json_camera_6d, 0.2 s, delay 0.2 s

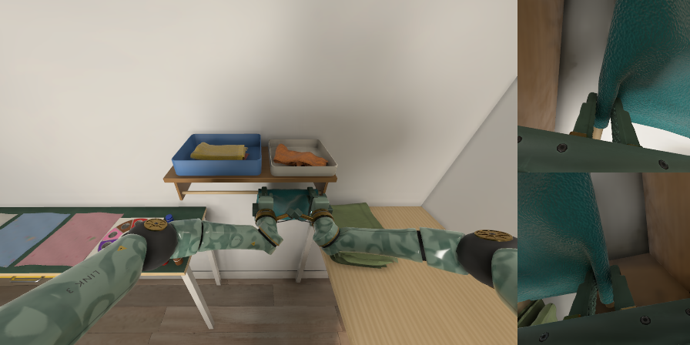R 200 79 675, -2 -52 85, 0 -85 -52, 20. L 21 78 676, -2 -53 85, -1 85 53, 20. Base. Head 0 34. Camera 1487, 0 -82 -57
{"right": {"position": [0.200, 0.079, 0.675], "rotation": [-1.000, 0.010, -0.015, 0.000, -0.851, -0.525], "gripper": 0.020}, "left": {"position": [0.021, 0.078, 0.676], "rotation": [1.000, 0.003, 0.020, -0.013, 0.849, 0.528], "gripper": 0.020}, "base": [0.000, 0.000, 0.000], "head": [0.001, 0.599]}

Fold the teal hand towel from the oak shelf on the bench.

{"right": {"position": [0.200, 0.080, 0.666], "rotation": [-1.000, 0.010, -0.016, 0.000, -0.848, -0.530], "gripper": 0.017}, "left": {"position": [0.021, 0.082, 0.669], "rotation": [1.000, 0.004, 0.020, -0.014, 0.848, 0.531], "gripper": 0.017}, "base": [0.000, 0.000, 0.000], "head": [0.000, 0.600]}
